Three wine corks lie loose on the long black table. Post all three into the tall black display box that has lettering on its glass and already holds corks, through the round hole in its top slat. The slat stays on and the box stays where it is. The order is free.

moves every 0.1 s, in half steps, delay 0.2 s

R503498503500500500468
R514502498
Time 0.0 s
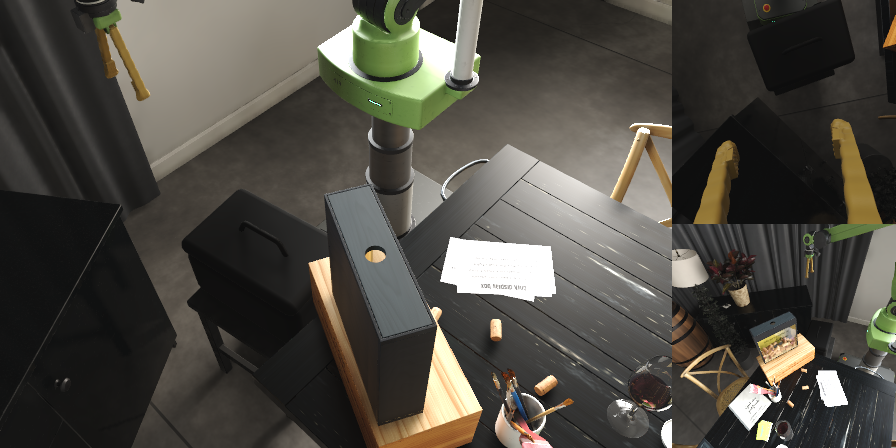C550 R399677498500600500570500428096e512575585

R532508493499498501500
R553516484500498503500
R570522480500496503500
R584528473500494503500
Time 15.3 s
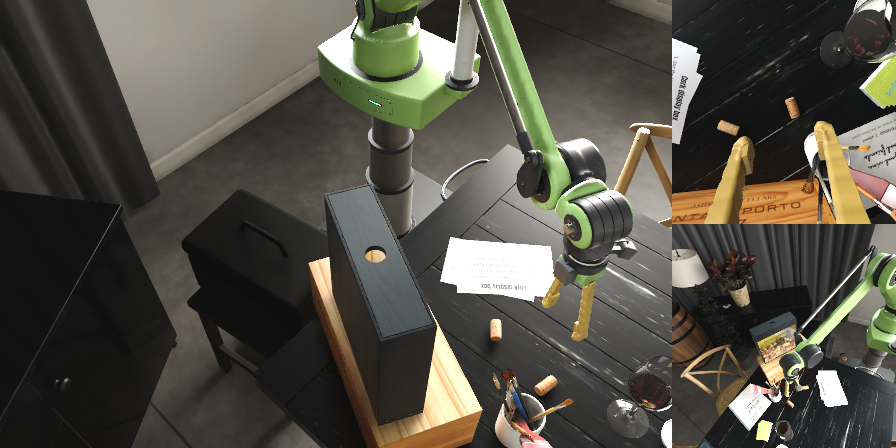C550 R601743392501600494542494409064e568613516

R515594487492488526500
R511584488492490524500
R506564492492492518500
R503546494494494514500
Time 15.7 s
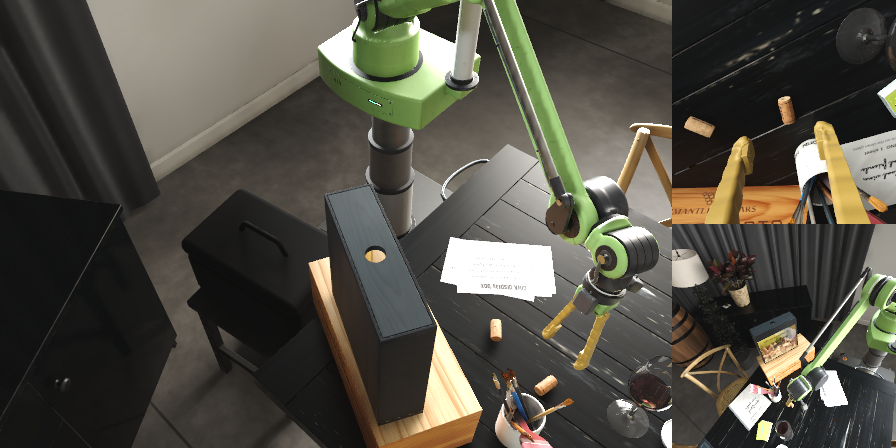C550 R605766389481597486552498414064e579628509

R501522499
R501504501
hold
hold
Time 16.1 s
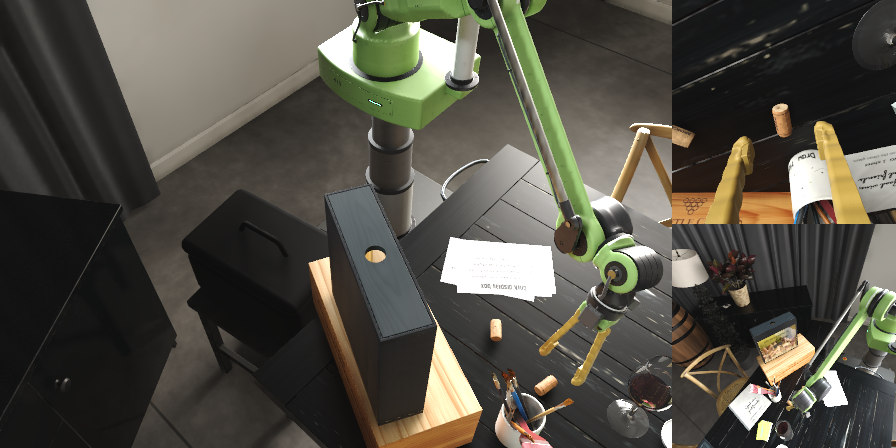C550 R606776387472594481556500417064e584636505

R499516499500502500500
R497532497
R497544497500504500500
R499548499
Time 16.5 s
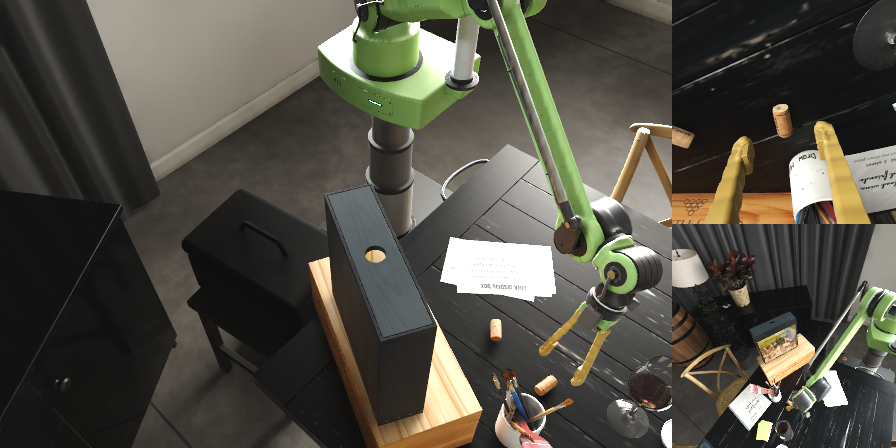C550 R606777387472594481555500417064e584637505

R500544500500502500500
R500538500501502501460
R501526501500502500460
R501518501500502500460
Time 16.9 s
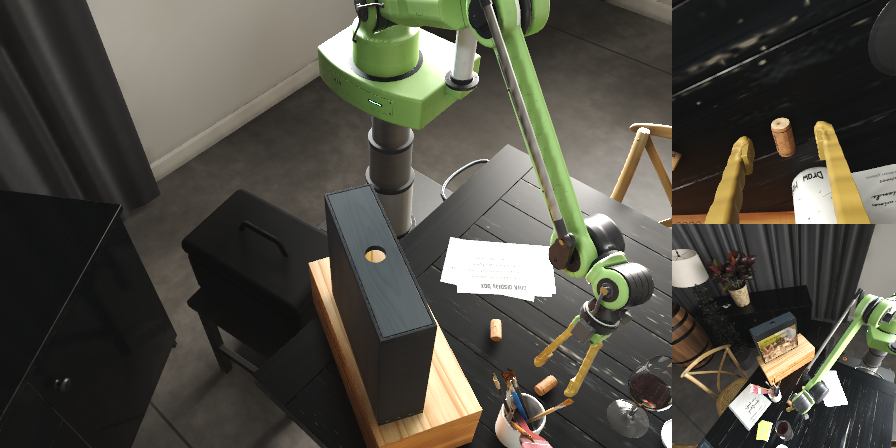C550 R605787386471594482553500415064e585644501

hold
R501502501500500500460
R503500500500500500464
hold
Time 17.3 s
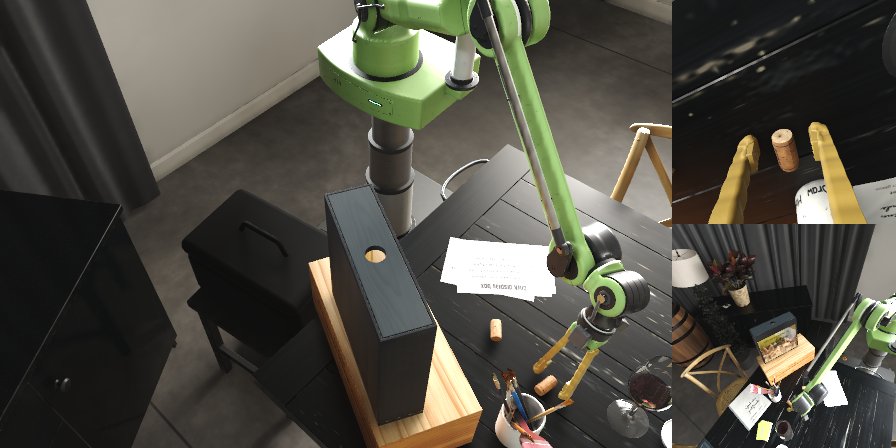C550 R605792386471594483552500415053e585647500

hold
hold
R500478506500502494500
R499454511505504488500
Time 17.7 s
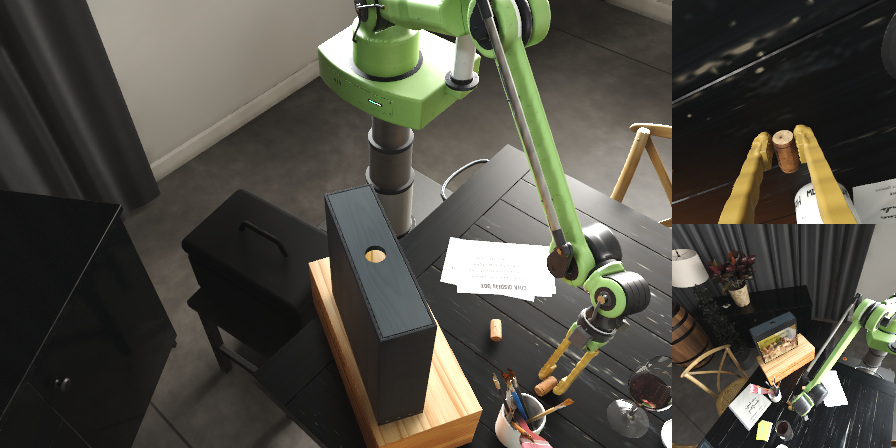C550 R605793386471594483552501415022e585648500

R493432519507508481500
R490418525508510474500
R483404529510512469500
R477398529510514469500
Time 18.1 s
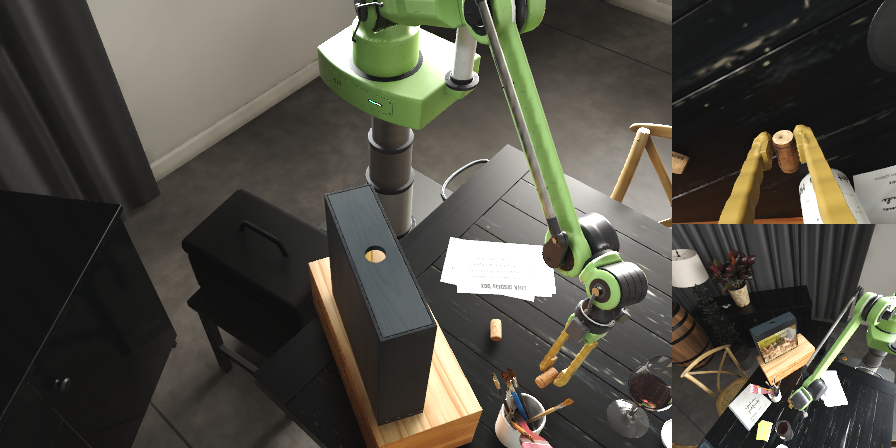C550 R604784388478597486549499413022e582639502

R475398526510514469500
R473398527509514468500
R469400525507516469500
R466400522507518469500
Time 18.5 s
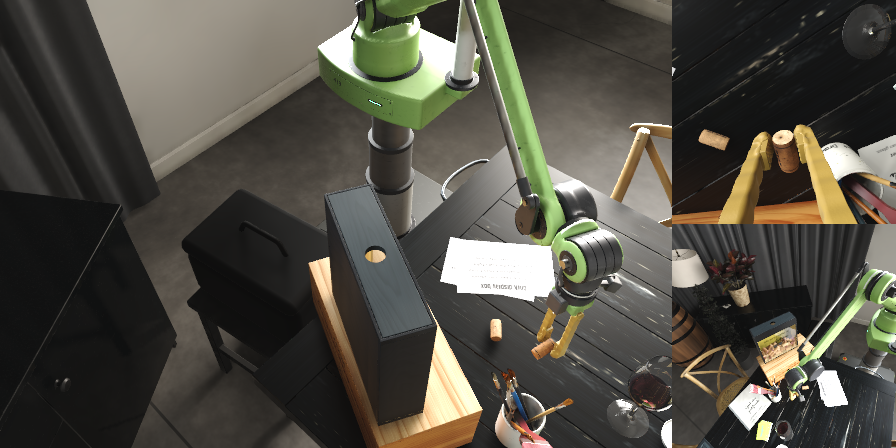C550 R599763394500600495540495408023e570621510

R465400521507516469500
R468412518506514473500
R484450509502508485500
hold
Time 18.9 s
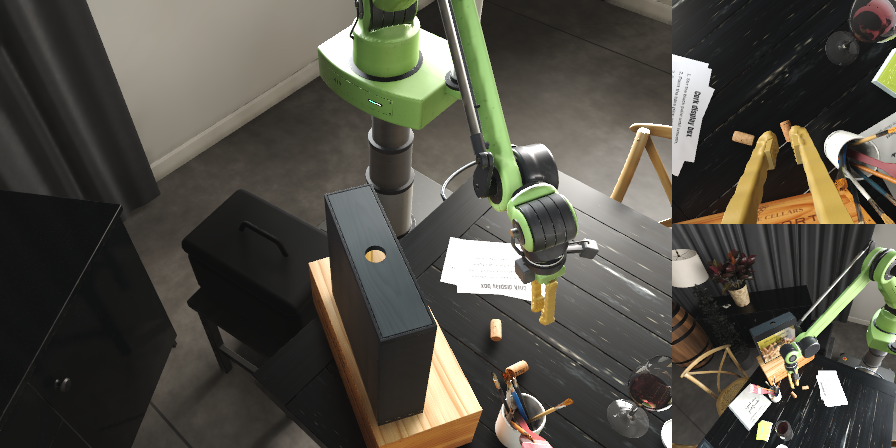C550 R593743398520598499528493404013e557607520

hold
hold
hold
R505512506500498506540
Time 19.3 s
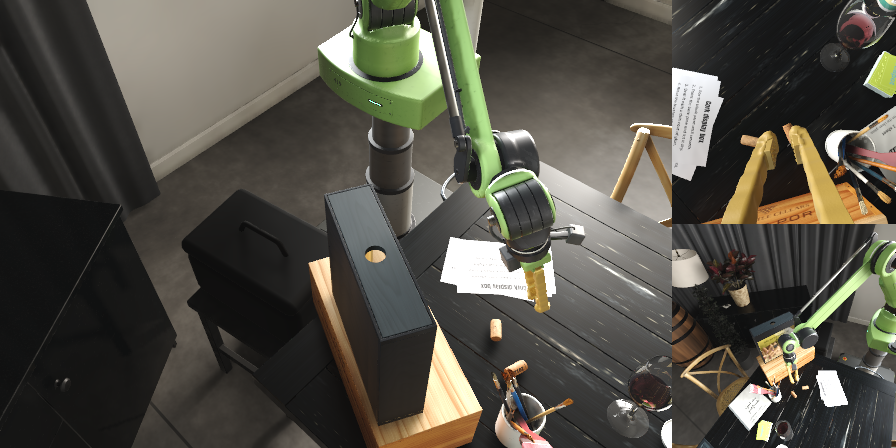C550 R590735399529596499522492403013e554604522

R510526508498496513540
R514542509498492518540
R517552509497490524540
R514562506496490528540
